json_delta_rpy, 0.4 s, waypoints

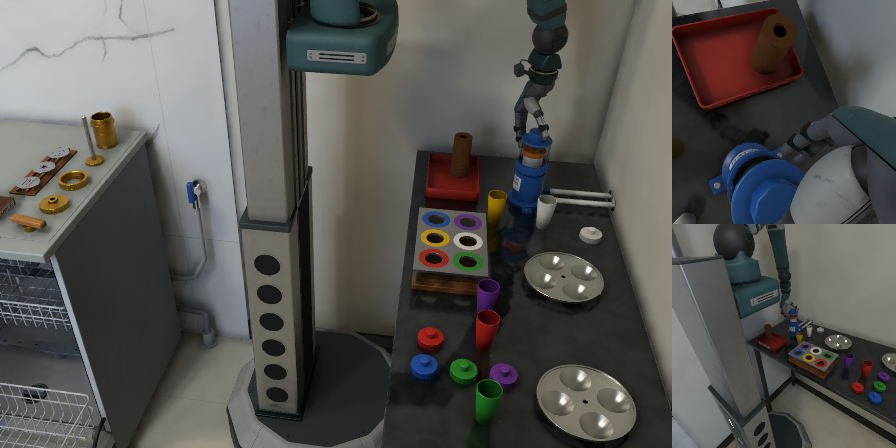R 485 154 1026, 27 -54 -80, -34 72 -60, 87, tips 15 -4 125, 21 98 125, 4 98 125. Camera 242 -1271 1766, -13 80 -58, 99 16 0

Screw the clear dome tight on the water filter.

{"arm": {"position": {"x": -2.7, "y": -5.5, "z": -0.5}, "rotation": {"roll": -0.2, "pitch": 0.3, "yaw": 45.3}, "grip": 0.69, "thumb": {"thumb_x": 0.0, "thumb_y": 11.0, "thumb_z": 0.0}, "index": {"index_x": 0.0, "index_y": -12.0, "index_z": 0.0}, "middle": {"middle_x": 0.0, "middle_y": -13.0, "middle_z": 0.0}}}
